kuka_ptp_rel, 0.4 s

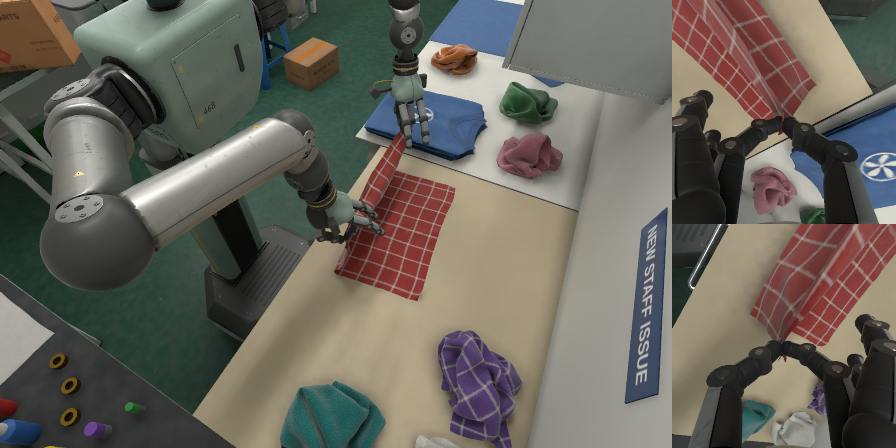R joints 105 36 -104 125 -69 -5 135, 465 -86 937, 19 17 -97, 70 67 26, 0, tips 0 -11 144, 23 78 145, 0 4 144, -23 78 145. L joints 107 69 -101 129 -77 4 106, 452 274 964, 17 -17 -97, -69 68 -24, 0, tips 0 6 142, 23 -78 145, 0 -6 145, -23 -78 145. Torso joints 707. Base. Camera 689 -464 1592, -32 49 -81, 87 49 -4

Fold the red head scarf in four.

R: PTP_REL {A1 -1.51, A2 -3.38, A3 -1.05, A4 -8.67, A5 -0.13, A6 1.77, A7 -3.25}
L: PTP_REL {A1 0.14, A2 -4.91, A3 -4.44, A4 -6.88, A5 1.93, A6 -0.83, A7 -0.73}
